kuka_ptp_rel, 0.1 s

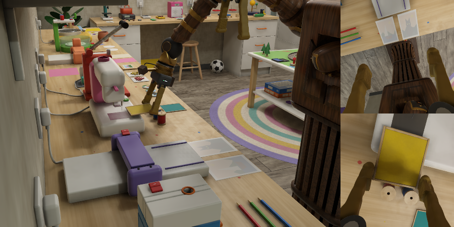R joints 122 -2 -16 89 55 -19 -55, 589 -316 73, 37 0 -93, 0 -100 0, 80. L joints 150 -13 35 69 -8 -79 38, 457 -27 363, 0 0 -100, 0 -100 0, 100. Torso joints 341. Camera 906 747 497, -32 -87 -38, -94 34 1

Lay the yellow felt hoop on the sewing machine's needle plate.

R: PTP_REL {A1 -1.74, A2 -0.84, A3 -1.76, A4 -2.97, A5 0.50, A6 -2.07, A7 1.26}
R: GRIP(74.0)
L: PTP_REL {A1 -0.06, A2 0.01, A3 -0.02, A4 -0.03, A5 -0.01, A6 0.01, A7 -0.02}
